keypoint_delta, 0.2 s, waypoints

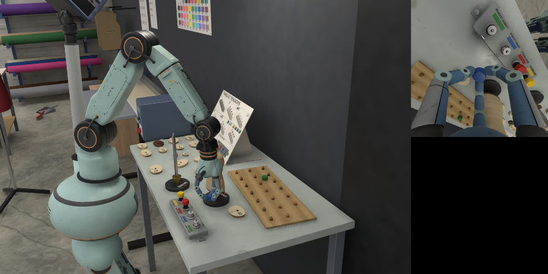R -14 672 1186, 0 100 0, -62 0 79, 20, tips 0 -18 146, 15 9 146, -16 9 145. Base. Camera 782, -2 35 94, 100 5 0

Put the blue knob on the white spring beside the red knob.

R435520501493500512507500484t500509496i487494494m512492494 B500500500
